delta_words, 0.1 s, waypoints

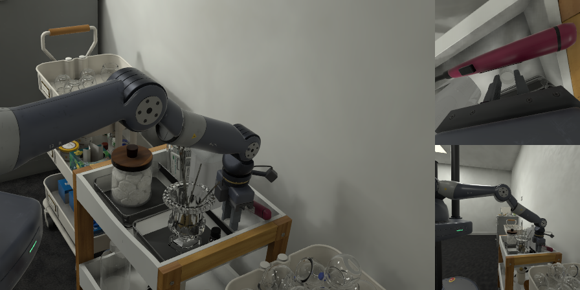R 117 906 1154, -1 100 -1, 43 0 -90, 30. Camera 1515, 5 51 86, 100 -10 0

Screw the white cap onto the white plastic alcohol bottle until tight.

R right 1 up 37 away 1 tipaway 0 close 30
